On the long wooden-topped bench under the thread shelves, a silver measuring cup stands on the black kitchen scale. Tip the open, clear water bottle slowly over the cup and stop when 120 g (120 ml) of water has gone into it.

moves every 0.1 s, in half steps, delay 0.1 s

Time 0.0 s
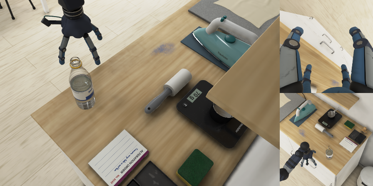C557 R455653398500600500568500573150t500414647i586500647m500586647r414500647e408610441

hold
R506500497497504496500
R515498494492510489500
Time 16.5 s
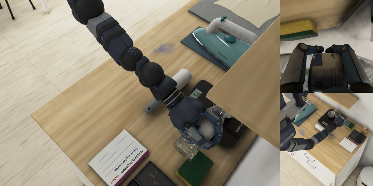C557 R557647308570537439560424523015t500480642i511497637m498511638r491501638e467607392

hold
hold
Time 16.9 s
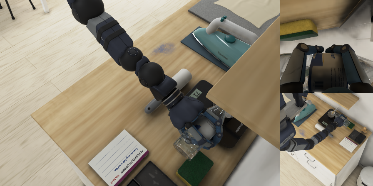C557 R557647308570537439560424523015t500480642i511497637m498511638r491501638e467607392

hold
hold
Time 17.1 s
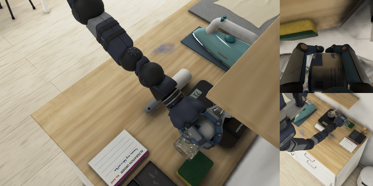C557 R557647308570537439560424523015t500480642i511497637m498511638r491501638e467607392

R500500500498500502500
R500498498497500505500
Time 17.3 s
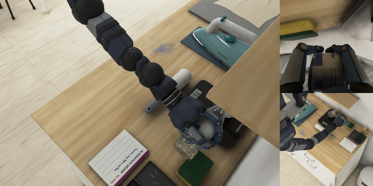C557 R557647308570537439560424523015t500480642i511497637m498511638r491501638e467607392

R500498500495498507500
R500496498495500507500
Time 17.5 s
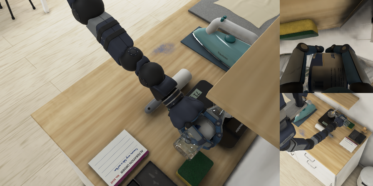C557 R557647308570537438561424524015t500480642i511497637m498511638r491501638e468607392

R498498498497500505500
R500498500497500505500
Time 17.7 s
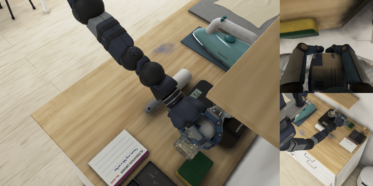C557 R557647308569537438563426526015t500480642i511497637m498511638r491501638e468607393

hold
hold
